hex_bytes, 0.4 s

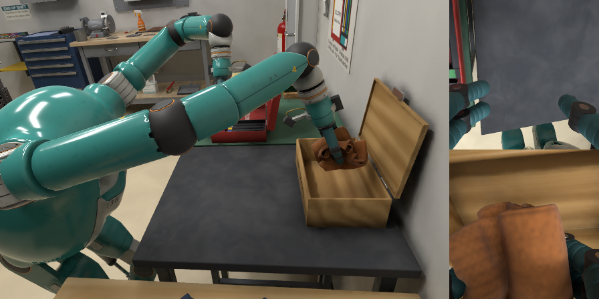R 230 372 597, 38 92 -6, 15 1 99, 27, tips 0 -27 145, 12 17 147, -12 17 147. L -31 340 837, -3 95 -30, -12 -30 -95, 65, tips 0 42 145, 12 -41 147, -12 -41 146. Base. Camera 1343, -4 50 87, 100 9 0

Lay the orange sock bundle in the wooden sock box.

89180298F800800800CD38008008008008008008008008008008008008008008007AC800800800800800800800800800800800800
